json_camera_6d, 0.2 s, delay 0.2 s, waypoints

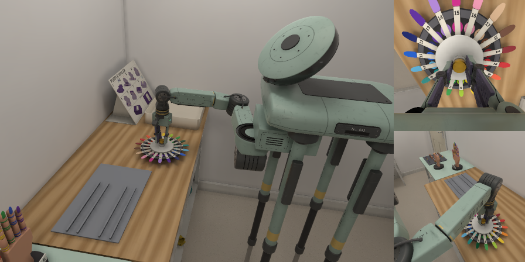R -176 42 1456, -7 86 50, -93 -24 29, 28. Base. Camera 853, 7 -86 -50
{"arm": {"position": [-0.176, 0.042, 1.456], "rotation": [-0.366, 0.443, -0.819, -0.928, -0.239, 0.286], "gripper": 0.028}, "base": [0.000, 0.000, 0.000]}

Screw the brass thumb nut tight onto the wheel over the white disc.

{"arm": {"position": [-0.175, 0.042, 1.456], "rotation": [-0.955, 0.087, -0.284, -0.288, -0.498, 0.818], "gripper": 0.024}, "base": [0.000, 0.000, 0.000]}
